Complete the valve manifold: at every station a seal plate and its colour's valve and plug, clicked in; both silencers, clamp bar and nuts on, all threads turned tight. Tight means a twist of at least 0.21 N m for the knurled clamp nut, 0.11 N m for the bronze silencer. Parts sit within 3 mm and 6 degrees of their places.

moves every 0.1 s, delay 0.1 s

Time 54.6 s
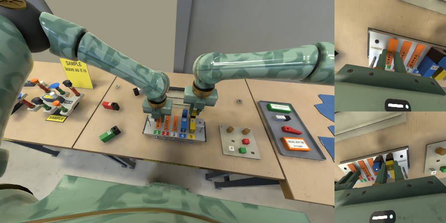C554 R529602320500600499599500485019e594529293 L490615319499600500599501485021e431520316

R501510500 L500504500
R501510500
R501508500
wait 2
R501503500
R501500500500500500510 L500500500500500500510
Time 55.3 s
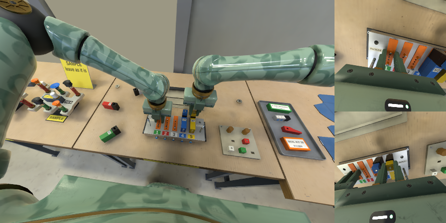C554 R529603320500600499599500485019e594529293 L490616319499600500599500485021e431521317

R500500500500500499507 L500499500500500500507
hold
R500499499
R500498499 L500498499
R500492499 L500489499
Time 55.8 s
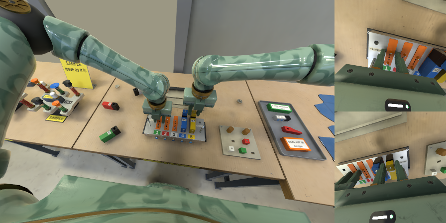C554 R529603319501600499599499485026e594529293 L490616319499600500599500485028e431520316

R501485499 L500478499
R507475494 L498465499
R515471488500500501508 L494457498500502500500
R526479481 L481460494500507500500
R533492476500500500500 L468469490500513500512
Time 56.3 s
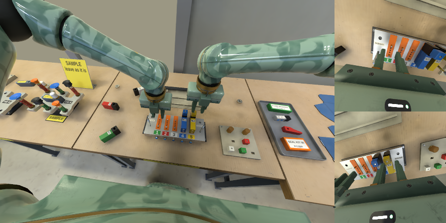C554 R534593316500600499599500485034e601522287 L489600319500600500599500483028e423509312

R536501473 L458482488500516501500
R536505473 L455492488500517501500
R537509473 L455500488499518501500
R536511474 L455504487499518501500
R536512474 L454507487499518501500
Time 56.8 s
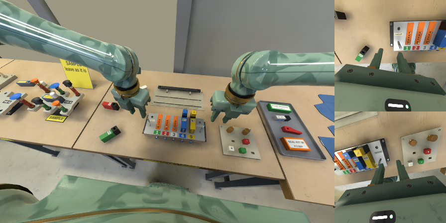C554 R555595301500600500599500486034e619524271 L464594312500600500588500452040e398510302

R535513474 L455510487500518500500e454524471
R535515474 L455513487500518500500e454533467
R535516474 L456516487500517501500e457536464
R533518476500500499500 L459520489500516501500
R530520478 L465523491500514501500
